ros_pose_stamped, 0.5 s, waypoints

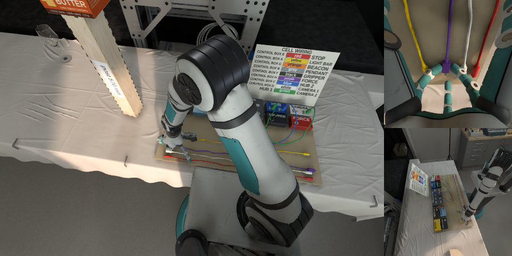R 331 348 30, 0 6 -100, -57 82 5, 111, tips 0 -118 127, 112 -37 129, 6 10 147, -35 48 147, -18 -9 142. Base. Camera 5 200 869, 46 8 -88, 17 -99 0
pose: {position: {x: 0.3308, y: 0.3480, z: 0.0296}, orientation: {x: -0.300, y: 0.953, z: 0.031, w: 0.009}}
gripper: {position: 0.1107}
thumb: {thumb_x: 0.0000, thumb_y: -0.1184, thumb_z: 0.1269}
index: {index_x: 0.1116, index_y: -0.0365, index_z: 0.1292}
middle: {middle_x: 0.0061, middle_y: 0.0101, middle_z: 0.1465}
ring: {ring_x: -0.0352, ring_y: 0.0484, ring_z: 0.1469}
little: {little_x: -0.0180, little_y: -0.0087, little_z: 0.1423}
base: {forward: 0.0000, left: 0.0000, turn_left: 0.000}

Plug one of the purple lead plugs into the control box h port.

pose: {position: {x: 0.3311, y: 0.3482, z: 0.0288}, orientation: {x: -0.301, y: 0.953, z: 0.031, w: 0.010}}
gripper: {position: 0.1139}
thumb: {thumb_x: 0.0000, thumb_y: -0.1183, thumb_z: 0.1266}
middle: {middle_x: 0.0125, middle_y: 0.0125, middle_z: 0.1465}
ring: {ring_x: -0.0349, ring_y: 0.0482, ring_z: 0.1469}
little: {little_x: -0.0174, little_y: -0.0060, little_z: 0.1404}
base: {forward: 0.0000, left: -0.0001, turn_left: 0.000}
